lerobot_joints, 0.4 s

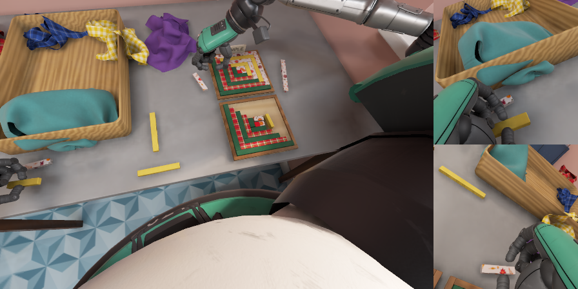R joints 67 69 -72 104 103 -54 -45, 472 -226 84, -1 0 -100, 37 93 0, 10, tips 17 29 107, 18 64 107, 6 44 74, -10 41 66, -22 39 59. L joints -18 39 23 120 71 -70 -7, 376 306 40, -12 -35 -93, -96 26 2, 3, tips 18 -33 106, 18 -59 108, 7 -43 65, -10 -41 58, -21 -39 53. Torso joints 245. Base. Head -27 61. Camera 108 -30 493, 32 -23 -92, -46 -89 6
{"right_j1.pos": 67.2, "right_j2.pos": 69.4, "right_j3.pos": -71.9, "right_j4.pos": 103.8, "right_j5.pos": 103.2, "right_j6.pos": -53.9, "right_j7.pos": -44.7, "right_grip.pos": 10, "right_thumb_x.pos": 17.3, "right_thumb_y.pos": 29.3, "right_thumb_z.pos": 106.6, "right_index_x.pos": 17.6, "right_index_y.pos": 64.0, "right_index_z.pos": 107.4, "right_middle_x.pos": 5.9, "right_middle_y.pos": 43.6, "right_middle_z.pos": 73.8, "right_ring_x.pos": -9.8, "right_ring_y.pos": 40.5, "right_ring_z.pos": 65.8, "right_little_x.pos": -21.7, "right_little_y.pos": 39.5, "right_little_z.pos": 59.4, "left_j1.pos": -18.2, "left_j2.pos": 38.6, "left_j3.pos": 22.9, "left_j4.pos": 120.3, "left_j5.pos": 70.5, "left_j6.pos": -69.9, "left_j7.pos": -6.6, "left_grip.pos": 3, "left_thumb_x.pos": 17.7, "left_thumb_y.pos": -32.8, "left_thumb_z.pos": 106.4, "left_index_x.pos": 18.1, "left_index_y.pos": -59.1, "left_index_z.pos": 108.3, "left_middle_x.pos": 6.7, "left_middle_y.pos": -43.2, "left_middle_z.pos": 65.3, "left_ring_x.pos": -9.8, "left_ring_y.pos": -41.1, "left_ring_z.pos": 58.3, "left_little_x.pos": -21.2, "left_little_y.pos": -39.3, "left_little_z.pos": 52.8, "t1.pos": 245.1, "forward.pos": 0.0, "left.pos": 0.0, "turn_left.pos": 0.0, "pan.pos": -27.4, "tilt.pos": 60.6}

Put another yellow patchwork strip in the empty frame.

{"right_j1.pos": 67.2, "right_j2.pos": 69.4, "right_j3.pos": -71.9, "right_j4.pos": 103.8, "right_j5.pos": 103.2, "right_j6.pos": -53.9, "right_j7.pos": -44.6, "right_grip.pos": 10, "right_thumb_x.pos": 17.1, "right_thumb_y.pos": 28.9, "right_thumb_z.pos": 107.3, "right_index_x.pos": 17.3, "right_index_y.pos": 63.6, "right_index_z.pos": 107.3, "right_middle_x.pos": 5.8, "right_middle_y.pos": 43.9, "right_middle_z.pos": 74.2, "right_ring_x.pos": -9.8, "right_ring_y.pos": 40.5, "right_ring_z.pos": 65.8, "right_little_x.pos": -21.4, "right_little_y.pos": 39.7, "right_little_z.pos": 59.4, "left_j1.pos": -13.8, "left_j2.pos": 38.9, "left_j3.pos": 10.8, "left_j4.pos": 135.2, "left_j5.pos": 57.5, "left_j6.pos": -71.7, "left_j7.pos": 14.0, "left_grip.pos": 0, "left_thumb_x.pos": 17.9, "left_thumb_y.pos": -38.7, "left_thumb_z.pos": 103.2, "left_index_x.pos": 19.3, "left_index_y.pos": -52.2, "left_index_z.pos": 104.9, "left_middle_x.pos": 6.7, "left_middle_y.pos": -44.5, "left_middle_z.pos": 62.9, "left_ring_x.pos": -9.8, "left_ring_y.pos": -42.3, "left_ring_z.pos": 55.9, "left_little_x.pos": -21.2, "left_little_y.pos": -40.3, "left_little_z.pos": 51.2, "t1.pos": 245.0, "forward.pos": 0.0, "left.pos": 0.0, "turn_left.pos": 0.0, "pan.pos": -27.4, "tilt.pos": 60.5}
